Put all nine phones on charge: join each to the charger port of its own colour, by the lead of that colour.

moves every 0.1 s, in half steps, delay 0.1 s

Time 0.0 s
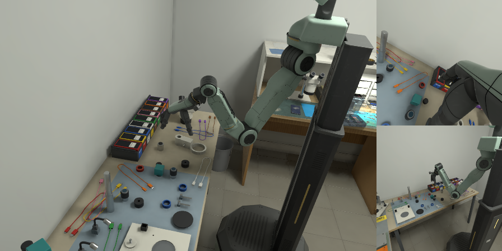C531 R492669526500600500407500537115t519487648i527625649m505626650r484626645e573678538

hold
B500500503
B500500512
B500500524
B500500535
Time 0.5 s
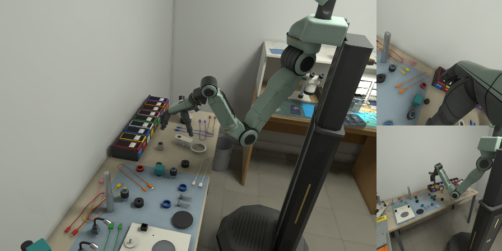C531 R493669521500600500406500534115t519487648i527625649m505626650r484626645e574678535

R501500496 B500500545
B500500552
B500500557
B500500559
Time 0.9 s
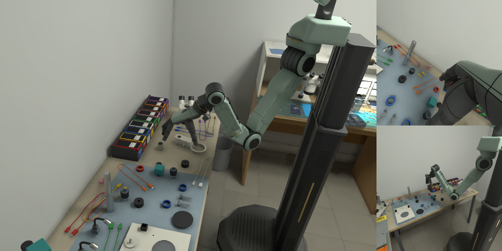C531 R498669499500600500402500519115t519487648i527625649m505626650r484626645e576678525

B500500560
B500500558
B500500553
B500500546
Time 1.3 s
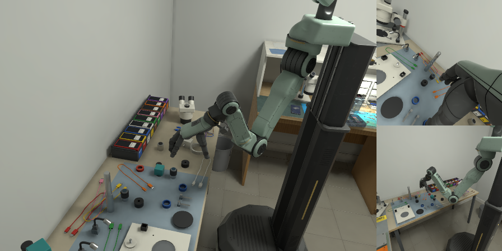C531 R509669474500600500400500501115t519487648i527625649m505626650r484626645e581678514

B500500538
B500500528
B500500517
R497500504
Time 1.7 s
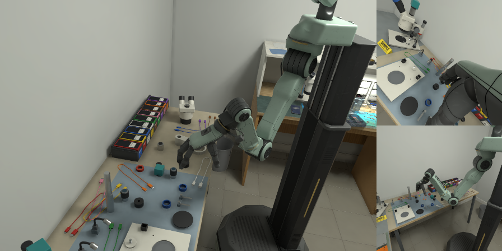C531 R516669463500600500400500492115t519487648i527625649m505626650r484626645e584678509

hold
hold
hold
hold
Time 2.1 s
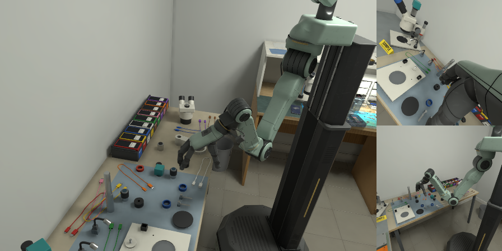C531 R516669463500600500400500492115t519487648i527625649m505626650r484626645e584678509

R496502520
R490504545
R484506572
R481508590
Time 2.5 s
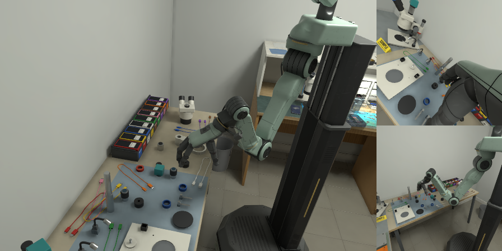C531 R514670472500600500400500492115t519487648i527625649m505626650r484626645e584679515

R478510600
R478510604
R478510604
R476510603
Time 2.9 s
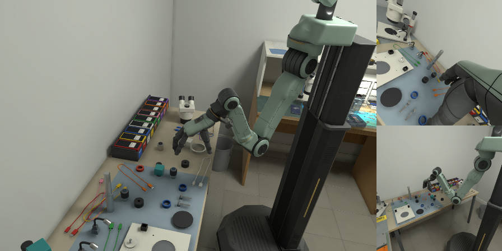C531 R509672495500600500400500492115t519487648i527625649m505626650r484626645e585683527

R476510603
R478510604
R478510604
R478510604
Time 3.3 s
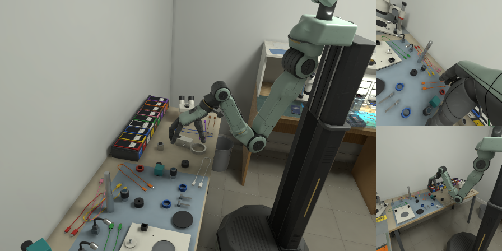C531 R504674518500600499400500492115t519487648i527625649m505626650r484626645e585684537

R478510604
R478510604
R478510604
R480510604
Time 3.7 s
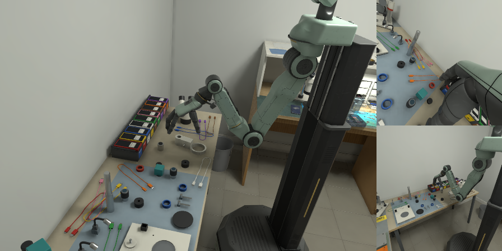C531 R499677541500600499400500492115t519487648i527625649m505626650r484626645e584684547

R482510604
R483510605
R487510606
R492510605
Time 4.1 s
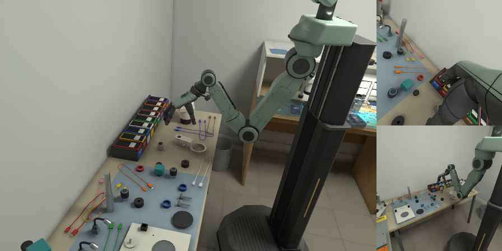C531 R495679564500600499400500492115t519487648i527625649m505626650r484626645e582683556

R496510604502502500500
R498510604
R502510605
R506510606
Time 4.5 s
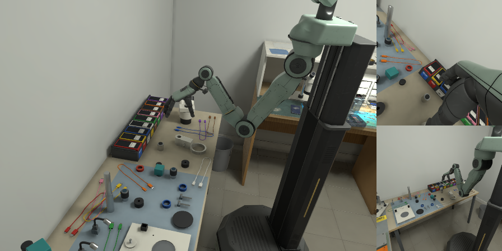C531 R495681588500600500400500492115t519487648i527625649m505626650r484626645e581681565

R510510606
R510510605
R510510605
R512510605
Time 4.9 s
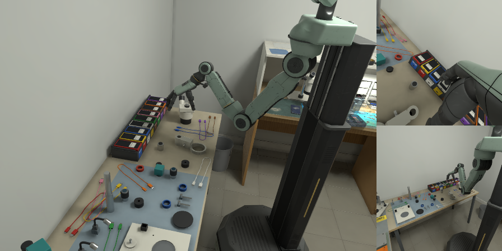C531 R497683608500600500400500492115t519487648i527625649m505626650r484626645e580679573

R512510605
R512510605
R512510605
R512510605
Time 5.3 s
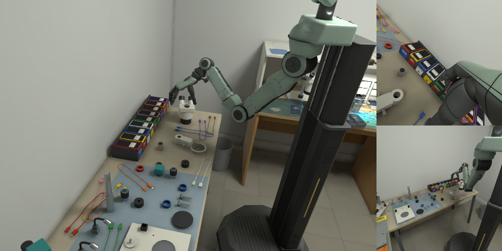C531 R500686635500600499400500492115t519487648i527625649m505626650r484626645e579672588

R510510605
R511510603
R511508601
R511508592
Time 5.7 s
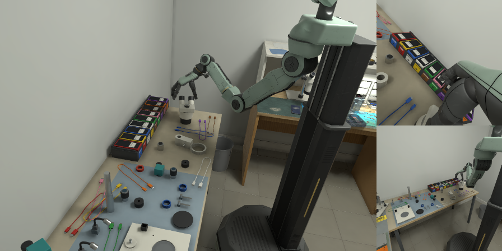C531 R502688658500600499400500492115t519487648i527625649m505626650r484626645e578663602

R508506569
R505504544
R502500521
hold
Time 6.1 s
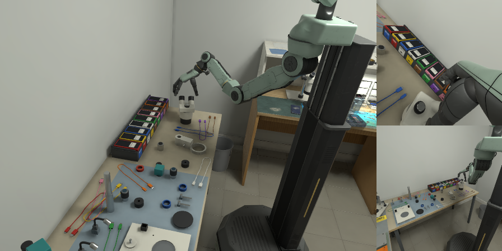C531 R503690669500600499400500492115t519487648i527625649m505626650r484626645e578658608

hold
R500500498
R500504498
R505516495
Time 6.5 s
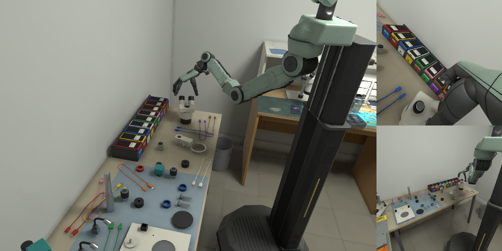C531 R503690669500600500400500493115t519487648i527625649m505626650r484626645e578658608

R510532490
R513542488
R511542488500498500500
R506540493
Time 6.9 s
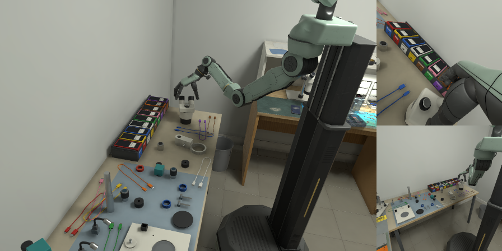C531 R506698667500600500400500492115t519487648i527625649m505626650r484626645e581662605

R502538498
R500536500
R500534498
R500534498
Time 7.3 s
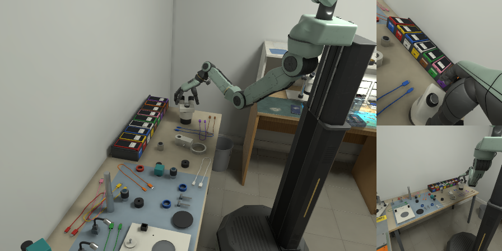C531 R506706667500600500400500492115t519487648i527625649m505626650r484626645e582664603

R500534500
R500530500
R500526500
R500516500
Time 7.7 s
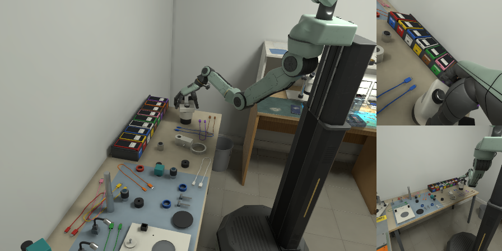C531 R506713667500600500400500492115t519487648i527625649m505626650r484626645e582664603

hold
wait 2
Rt500502501i500498501m500498500r500498500
Rt500505501i500495501m500495500r500495500
Rt500508501i500492501m500492500r500492500
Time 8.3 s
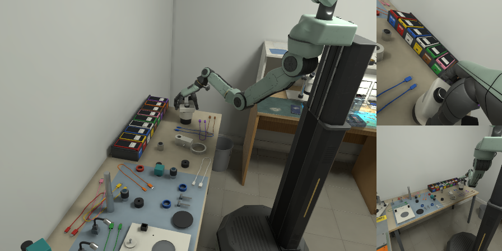C531 R506714667500600500400500492114t520490648i527623650m505624650r484624645e582665602

Rt500509500i500500501m500490500r500490500
Rt500510500m500489500r500490500
Rt500507501i500494501m500499500r500497500
Rt500528503i499482503m500495501r500496500
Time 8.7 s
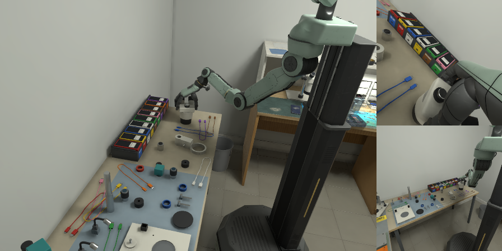C531 R506714667500600500400500492103t521496648i527620650m505616650r484615645e582665602

Rt501548499i499471502m500489500r500493501
Rt501554497i499472502m500486500r500492501
Rt501554494i500470501m500483499r501491501
Ri500471501
hold
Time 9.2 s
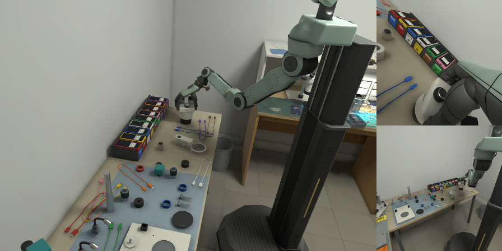C531 R506714667500600500400500492098t521499649i527616650m505615650r484615645e582664603

hold
R502490500500504500500
R504482499500508500500
R509480498500516502500
R515484497502526502500
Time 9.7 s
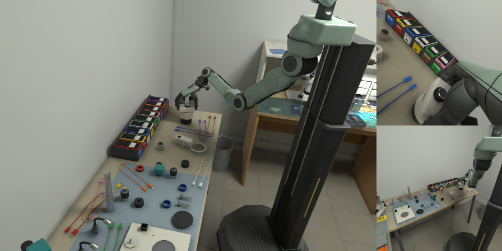C531 R507713666500600499400500498098t521499649i527616650m505615650r484615646e583667601

R519488496502532500500
R520490494502534500500
R515484495502530500500t499553494m501484499
R513488497502524500500
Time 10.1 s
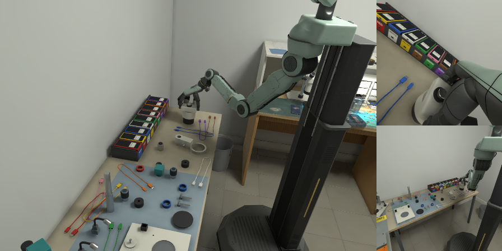C531 R511712666500600499403500523098t521499649i527616650m505615650r484615646e588673593

R509498498502514500500
R507508497500506498500
R502502498
R500496500502500500500
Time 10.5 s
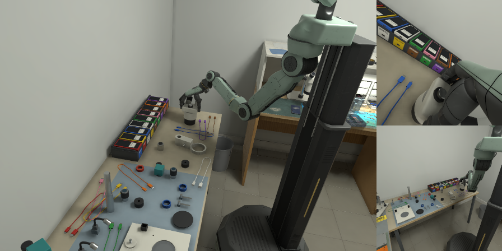C531 R512713665500600499405500530098t521499649i527616650m506615650r484615646e589674591

hold
hold
R502502498t498540499i500479502m500488500r500494501
Rt499514501i500493501m500496500r500498500
Rt500499500i499500500m500501500r500501500
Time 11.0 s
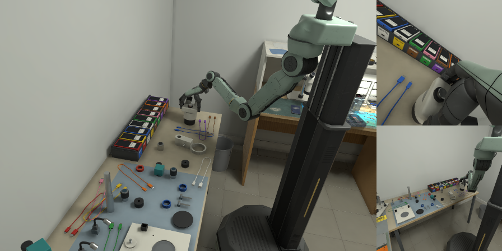C531 R512713665500600500404500530098t521499649i528616650m506616650r484615646e589674591

R502502500i500500501
Ri500500501r500501500
Rt499500500i500500501m500501500r500501500
Rt500498500i499500500m500503500r500503500
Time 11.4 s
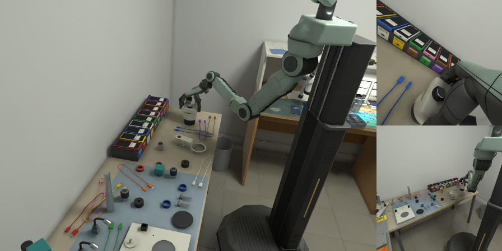C531 R512713665500600500404500529104t521496649i528621650m506618650r484617645e589674591

Rt499493499i499504499m500507500r500507500
Rt499491499i499504499m500508500r500508500
Rt499494499i500504499m500505500r500506500
Ri500502499
hold
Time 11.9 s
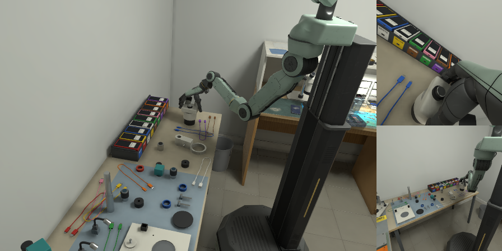C531 R512714665500600500404500530115t520487647i527627649m506625650r484625646e589675591

hold
Ri500499501
hold
hold
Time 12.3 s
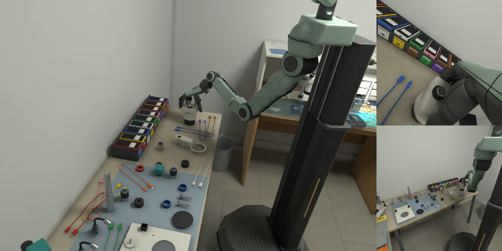C531 R512714665500600500404500530115t520487648i527627648m506626650r484626646e589675591

hold
R500482500
R500464500
R500448500
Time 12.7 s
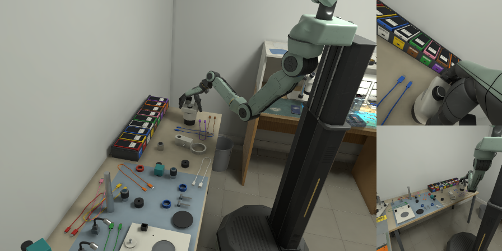C531 R512711665500600500404500530115t520487648i527626649m506626650r484626646e589674592

R500436500
R500432500
R500436500
R500448500
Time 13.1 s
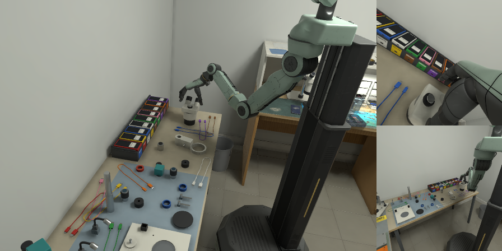C531 R512699665500600501404500530115t520487648i527625649m506626650r484626646e587672594

R500464500
R500484498
R500494500
hold
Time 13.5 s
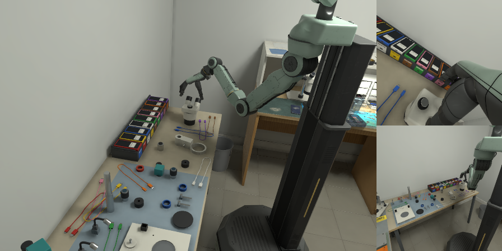C531 R512691665500600500404500530115t520487648i527625649m506626650r484626646e586670596

hold
R491506484500504500500t500501500i500495501m500499500r500498500
R481512465500510500500t500505501i500492501m500495500r500495500
R469520444500516500500t500508501i500490501m500492500r500492500
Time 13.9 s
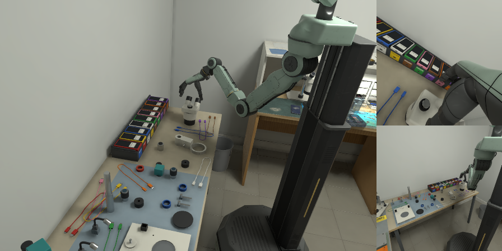C531 R510692662500600500406500533114t520489648i527620650m506624650r484624646e585672593

R460526428500520500500t500510501i500490500m500490500r500490500
R456530419500522500500t500510500i500490500m500489500r500490500
R452530418500522500500t499510500i500490500m500489500r500489500
R452530418500522500500t499510500i500490500m500489500r500489500
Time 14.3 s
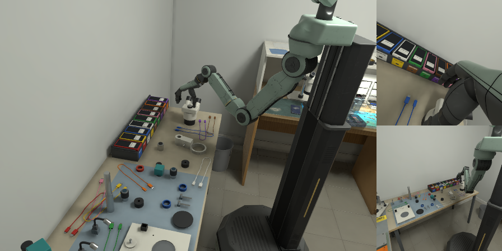C531 R501698645500600500412500548087t520502649i527607650m506610650r484611646e584678580

R453530416500522500500t500511500i500490500m500489500r500489500
R453530414500522500500t500511500i500491500m500489500r500490500
R453530416500522500500t500510500i500496500m500495500r500495500
R453530416500524500500t500502500i500497500m500495500r500495500
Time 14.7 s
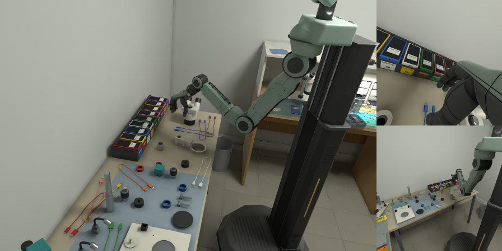C531 R490705626500600500422500563062t519515649i527596650m506598650r484598646e583681568

R455532417500524500500t500502500
R454530418500522500500t500502500i500497500m500498500
R452530418500522500500t501513499i500492499m500496499
R453532416500520502500t500501500i501500500m500499500
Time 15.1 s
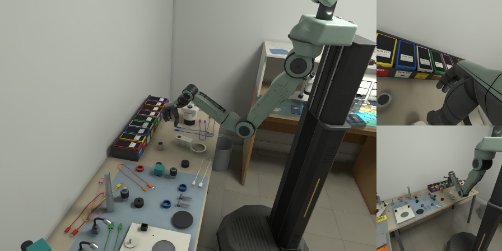C531 R480712608500600500435500576054t520520649i527592650m506594650r484595646e579681560

R454534418500518502500t500498500
R459538426500514500500i500504500
R465540435500508500500
R473534453
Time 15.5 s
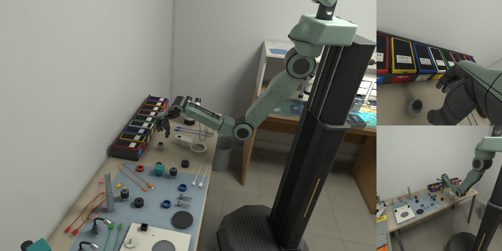C531 R471721591500600501444500583056t519518649i527594650m506594650r484595646e574680553

R482524471
R493512486
hold
hold
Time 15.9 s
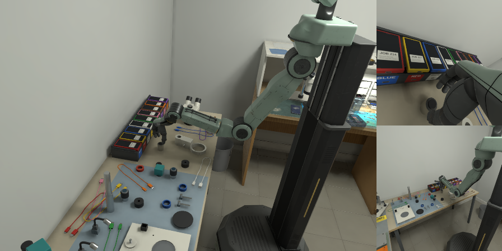C531 R468724587500600501444500583057t519518649i527594650m506594650r484595646e573679552

R500500500
R500502498
R501514496498502500500
R501526494
R501532496
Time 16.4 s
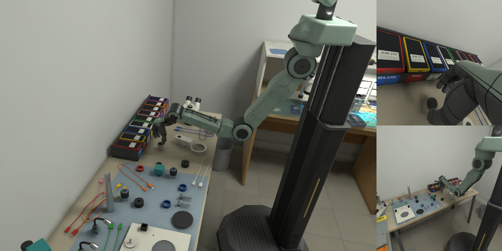C531 R468726587500600500444500583057t519518649i527594650m506594650r484595646e573680552

R500532498
R500528500
R500524500
R500514500
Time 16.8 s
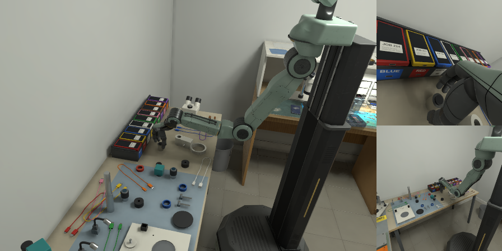C531 R468733586500600500444500583057t519518649i527594650m506594650r484595646e574680552

hold
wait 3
Rt500503500i500499500m500498500r500498500
Rt500506500i500495500m500494500r500495500
Rt500509500i500492500m500491500r500492500
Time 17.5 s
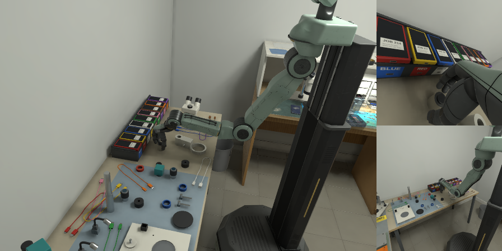C531 R468734586500600500444500583052t519520649i527593650m506592650r484593646e574680552

Rt500511500i500490500m499490500r500490500
Rt500511500i500489500m499490500r500489500
Rt500510500i500489500m500494500r500489500
Rt500503500i500496500m500498500r500495500
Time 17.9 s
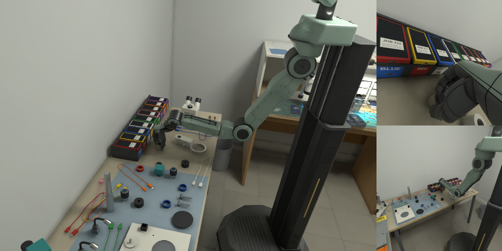C531 R468734586500600500444500583029t520532649i527580650m505581651r484580646e574680552

Rt500501499m500498499r500495500
Rt500506498i500498499m500496499r500496500
Rt501511497i500495498m500495498
Rt501514496i500494498
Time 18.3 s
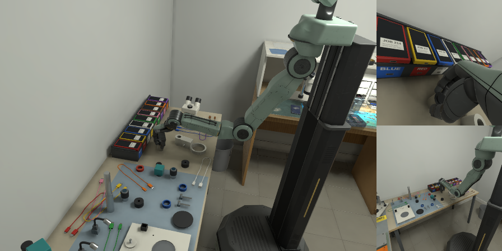C531 R468734586500600500444500583028t520532649i527579650m505581650r484574646e574680552

Rt501513497m501495498
Ri500494499
hold
hold
